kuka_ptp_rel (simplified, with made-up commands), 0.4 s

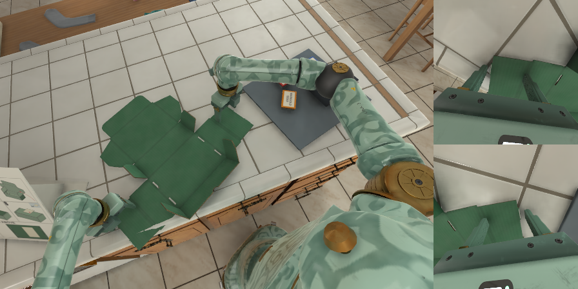R joints 89 41 -85 78 119 -103 66, 567 -263 940, 0 7 -100, 5 -100 -7, 78. L joints 91 44 -90 90 118 -99 79, 535 237 942, 1 -7 -100, 6 -100 7, 77. Torso joints 320. Base. Camera 236 65 1648, 33 -27 -91, -71 -71 -5

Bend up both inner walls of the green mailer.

R: PTP_REL {A1 -1.10, A2 -0.31, A3 0.07, A4 -0.57, A5 -1.12, A6 1.11, A7 -0.79}
L: PTP_REL {A1 -1.05, A2 -0.46, A3 -0.01, A4 -0.82, A5 -1.09, A6 0.94, A7 -0.75}
